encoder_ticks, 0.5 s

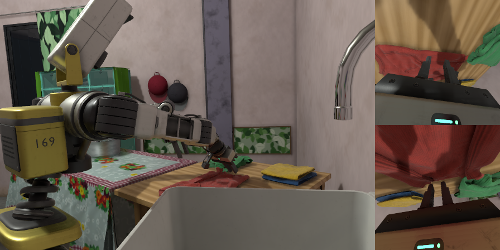R joints 76 -1 -93 36 -131 49 -123, 707 -45 40, 66 -2 -75, 3 100 0, 18. L joints 75 28 -71 84 69 -85 -39, 554 102 121, 25 -15 -96, 97 0 25, 31. Torso joints 307. Base. Camera -324 -832 400, 69 71 -12, 71 -70 -5
2907,2037,993,2457,560,2601,643,18,2901,2367,1240,3001,2837,1086,1601,31,307,0,0,2048

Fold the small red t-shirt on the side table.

2955,2095,1018,2566,625,2706,615,22,2902,2365,1241,2997,2844,1081,1600,31,307,0,0,2048
